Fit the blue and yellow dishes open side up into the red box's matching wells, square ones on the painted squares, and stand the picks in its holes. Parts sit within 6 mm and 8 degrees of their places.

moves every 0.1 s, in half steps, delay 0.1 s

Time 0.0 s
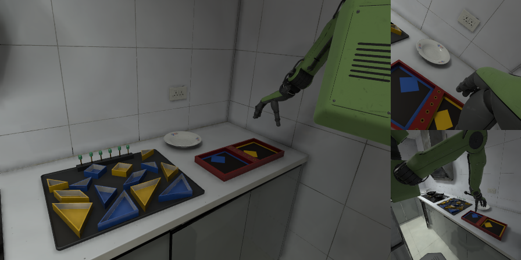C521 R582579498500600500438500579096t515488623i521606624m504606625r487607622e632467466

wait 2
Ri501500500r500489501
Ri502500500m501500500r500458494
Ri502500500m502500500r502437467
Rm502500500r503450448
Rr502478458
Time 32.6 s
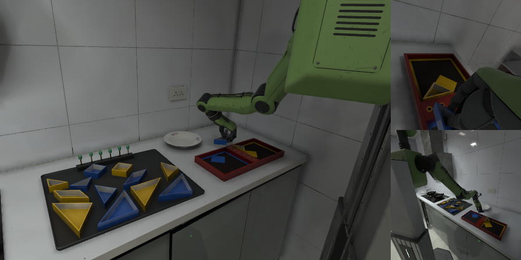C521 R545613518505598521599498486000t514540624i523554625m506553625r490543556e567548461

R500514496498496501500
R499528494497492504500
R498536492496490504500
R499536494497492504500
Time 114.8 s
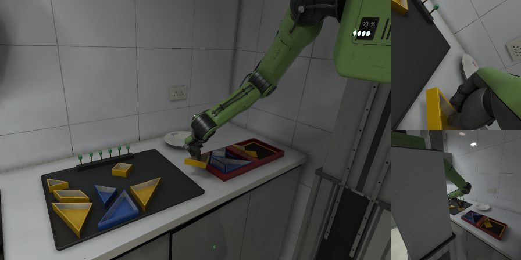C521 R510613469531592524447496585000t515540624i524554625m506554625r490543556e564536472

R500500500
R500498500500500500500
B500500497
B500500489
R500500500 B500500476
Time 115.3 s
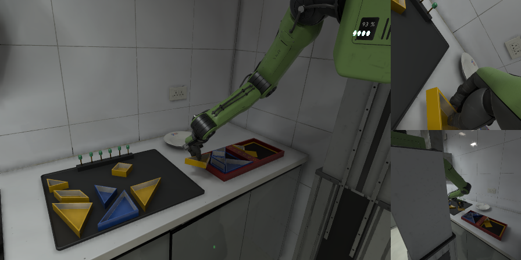C521 R510613469532592524448496585000t515540624i524554625m506554625r490543556e564536472

R501500502 B500500462
B500500450
R504500503 B500500441
B500500433
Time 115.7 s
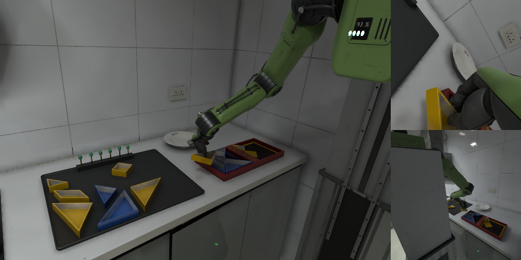C521 R518613478534592521456496590000t515540624i524554625m506554625r490543556e573536476

R502500499 B500500427
B500500422
B500500420
B500500420
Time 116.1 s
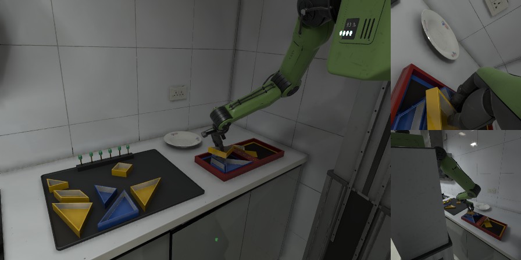C521 R542613498538592512478496598000t515541624i524554625m506554625r490543556e597536483

B500500422
B500500427
B500500434
B499500443
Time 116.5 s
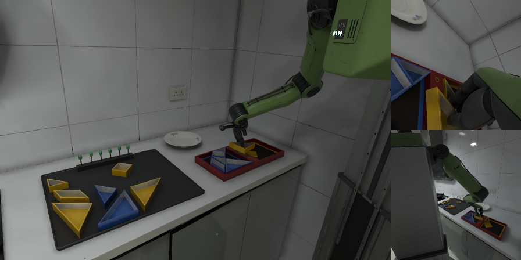C521 R565613509539592505498496600000t515541624i524554625m506554625r490543556e613536484

B499500453
B500500464
B500500476
R496498500
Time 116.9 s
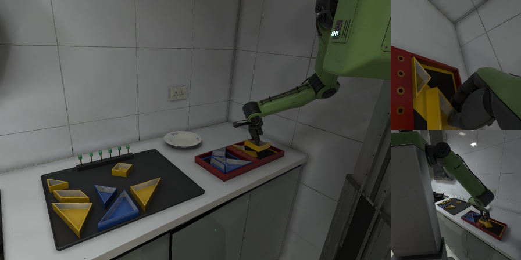C521 R584613514539592498513496599000t515541624i524554625m506554625r490543556e628536482

hold
R497498499
hold
hold
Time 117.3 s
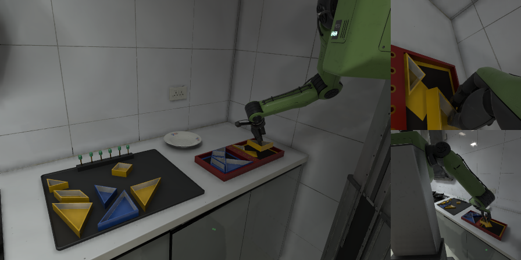C521 R585613515539592498514496599000t515541624i524554625m506554625r490543556e629536482

hold
R502514504497498499500
R502530508495496498500
R502538508493496499500
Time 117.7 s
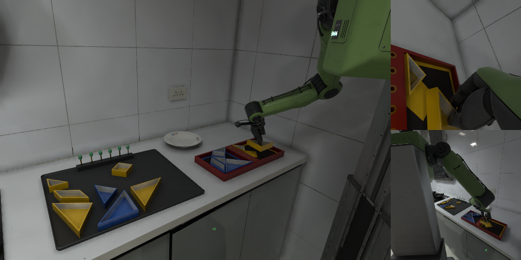C521 R585614515540592498513497599000t515541624i524554625m506554625r490543556e628536482

R504536507493496499500
R502532504493498499500
R501526502
R500524500496500502500
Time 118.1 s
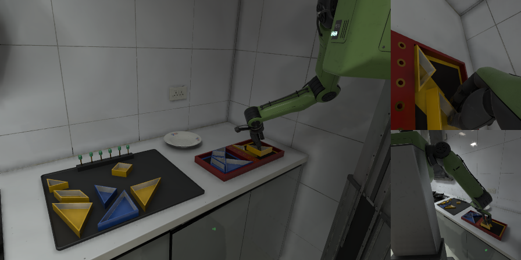C521 R585622516541591494511502599000t515541624i524554625m506554625r490543556e625539479

R500524500496500502500
R499522498496500502500
R496516497496500502500
R495508494
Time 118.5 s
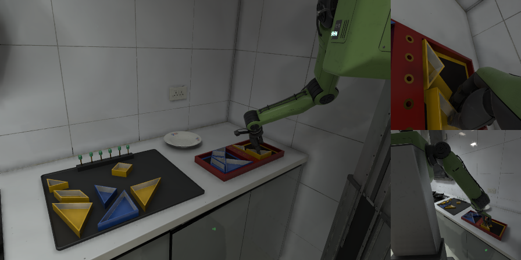C521 R585627516540591491511505599000t515541624i524554625m506554625r490543556e624541478

R496502491498500501500
R497500490
R497502490497500499500
R496504493
